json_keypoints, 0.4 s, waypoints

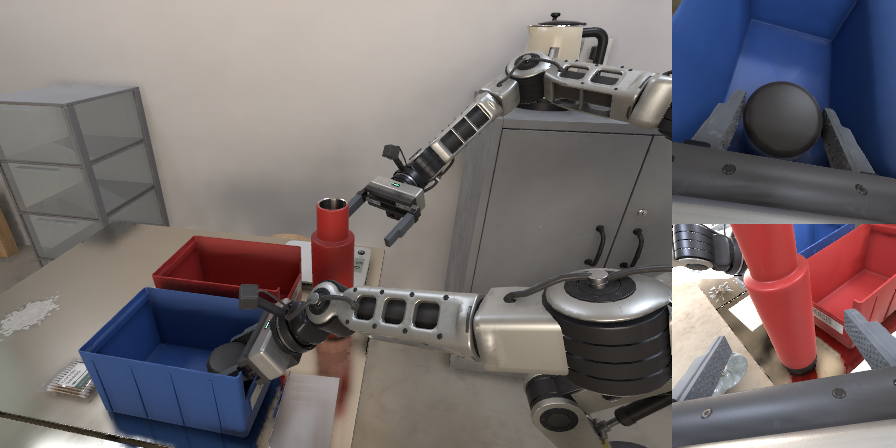R 579 -122 175, 50 78 -36, 84 -54 0, 110. L 748 139 65, 79 1 -61, 1 -100 0, 71. Camera 504 530 523, 17 -87 -46, -98 -20 0
{"right": {"points": [518.3, -216.5, 219.1, 524.0, -87.5, 175.1, 633.3, -157.3, 175.6]}, "left": {"points": [653.1, 138.4, 138.5, 748.7, 93.6, 65.4, 747.9, 184.8, 65.4]}}

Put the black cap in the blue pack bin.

{"right": {"points": [518.4, -216.5, 219.0, 524.1, -87.5, 175.0, 633.4, -157.3, 175.5]}, "left": {"points": [653.1, 138.4, 131.5, 748.6, 98.6, 58.4, 747.9, 179.7, 58.4]}}
